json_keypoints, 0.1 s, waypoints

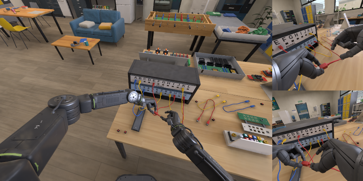R 438 -162 190, 56 54 -63, 69 -72 0, 17, tips 12 18 104, 13 60 105, 5 37 62, -8 34 55, -18 33 50. L 484 -112 155, -40 -37 -84, -69 73 0, 3, tips 15 -28 104, 15 -49 105, 5 -38 53, -9 -36 47, -18 -35 43. Base. Head 0 48. Camera 132 -1 742, 67 0 -75, 0 -100 0
{"right": {"points": [370.3, -226.9, 265.3, 424.9, -148.8, 190.0, 450.7, -175.9, 189.9], "thumb": [12.3, 18.3, 104.2], "index": [12.9, 60.0, 105.2], "middle": [5.3, 36.6, 62.2], "ring": [-7.9, 33.8, 55.1], "little": [-17.8, 32.6, 49.6]}, "left": {"points": [531.1, -67.1, 255.6, 475.7, -103.1, 154.8, 491.6, -119.9, 154.7], "thumb": [15.1, -27.9, 104.4], "index": [14.6, -49.3, 105.3], "middle": [5.5, -38.0, 52.9], "ring": [-8.7, -36.0, 46.9], "little": [-18.4, -35.4, 42.7]}, "base": [0.0, 0.0, 0.000], "head": [-0.001, 0.839]}

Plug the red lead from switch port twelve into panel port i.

{"right": {"points": [369.9, -223.9, 266.2, 422.8, -144.5, 191.1, 449.1, -171.0, 190.9], "thumb": [12.4, 18.6, 104.2], "index": [12.7, 59.7, 105.2], "middle": [5.2, 36.6, 62.1], "ring": [-7.9, 34.0, 54.5], "little": [-17.3, 32.4, 49.3]}, "left": {"points": [531.1, -66.9, 256.1, 476.8, -104.2, 155.3, 491.0, -119.0, 155.2], "thumb": [16.7, -43.0, 99.4], "index": [15.9, -34.3, 99.0], "ring": [-8.1, -34.6, 47.4], "little": [-17.7, -34.4, 43.6]}, "base": [-0.1, -0.2, 0.000]}
